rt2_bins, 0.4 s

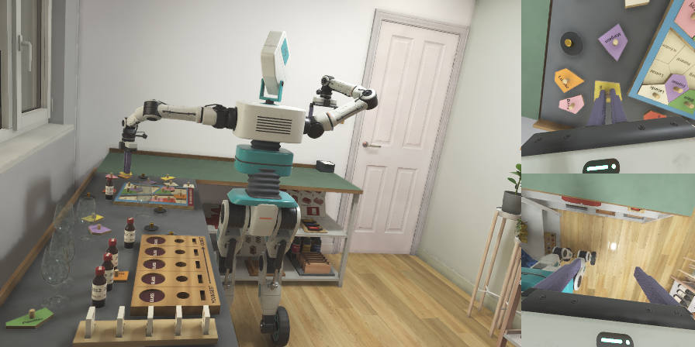R 282 -373 423, 0 0 -100, 0 -100 0, 128. L 342 672 70, 1 0 -100, -90 -44 -1, 11. Base. Camera -1830 495 614, 94 -25 -22, -22 -97 13

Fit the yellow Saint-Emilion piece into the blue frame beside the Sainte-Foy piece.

0 128 128 128 128 128 128 0 116 112 138 129 129 67 255 128 128 128
